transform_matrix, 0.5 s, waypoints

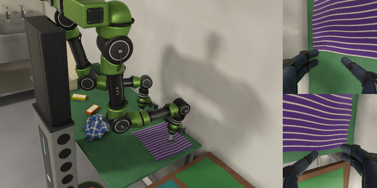R 483 -298 106, 43 8 -90, 89 10 44, 47, tips 0 -33 145, 12 31 146, -12 31 147. L 491 -50 106, 43 -26 -86, -88 10 -47, 47, tips 0 32 145, 12 -31 146, -12 -31 146. Base. Camera -432 -1029 1071, 55 65 -52, 80 -60 9
right matrix: -0.121 0.894 0.432 0.483 0.992 0.096 0.080 -0.298 0.031 0.438 -0.898 0.106; gripper: 0.047; thumb: 0.000 -0.033 0.145; index: 0.012 0.031 0.146; middle: -0.012 0.031 0.147
left matrix: -0.209 -0.879 0.429 0.491 -0.960 0.100 -0.264 -0.050 0.189 -0.467 -0.864 0.106; gripper: 0.047; thumb: 0.000 0.032 0.145; index: 0.012 -0.031 0.146; middle: -0.012 -0.031 0.146
base: 0.000 0.000 0.000

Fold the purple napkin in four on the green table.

right matrix: 0.046 0.919 0.391 0.482 0.999 -0.049 -0.004 -0.297 0.016 0.391 -0.920 0.101; index: 0.012 0.032 0.146; middle: -0.012 0.032 0.147
left matrix: -0.047 -0.920 0.388 0.494 -0.986 -0.019 -0.164 -0.068 0.158 -0.391 -0.907 0.102; thumb: 0.000 0.033 0.145; middle: -0.012 -0.032 0.146
